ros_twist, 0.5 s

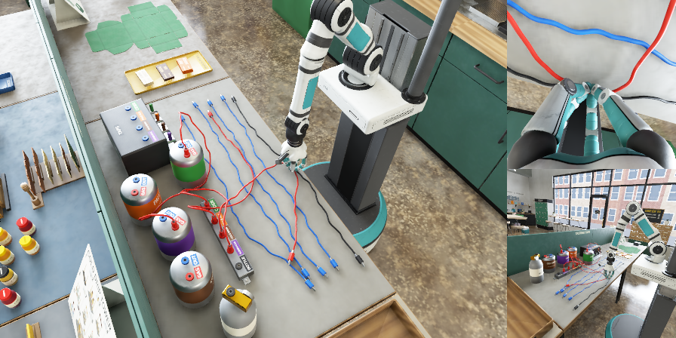R 384 80 34, -1 0 -100, -56 -83 0, 6, tips 0 -10 146, 4 -1 148, 6 9 146, -7 10 147, -15 -4 147. Base. Camera 1008 910 1285, -30 -56 -78, -88 47 0

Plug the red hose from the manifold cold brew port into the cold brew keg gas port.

twist: {linear: {x: 0.038, y: -0.154, z: -0.021}, angular: {x: 0.01, y: -0.01, z: -0.30}}
gripper: {position: 0.013}
thumb: {thumb_x: 0.000, thumb_y: 0.000, thumb_z: 0.000}
index: {index_x: 0.000, index_y: 0.000, index_z: 0.000}
middle: {middle_x: 0.000, middle_y: 0.000, middle_z: 0.000}
ring: {ring_x: 0.000, ring_y: 0.000, ring_z: 0.000}
little: {little_x: 0.000, little_y: 0.000, little_z: 0.000}
cmd_vel: {linear: {x: 0.000, y: 0.000}, angular: {z: 0.000}}
